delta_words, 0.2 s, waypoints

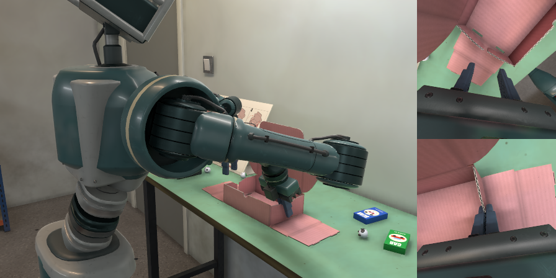R 222 477 1004, 32 92 22, 58 0 -82, 2. L 67 409 1191, 0 100 0, -54 0 -84, 46. Base. Camera 504, 0 25 97, 100 1 0

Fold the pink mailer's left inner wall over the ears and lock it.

R left 1 down 7 near 1 tipnear 1 ccw 1 close 2 L left 10 away 15 ccw 17 close 40 B501500500
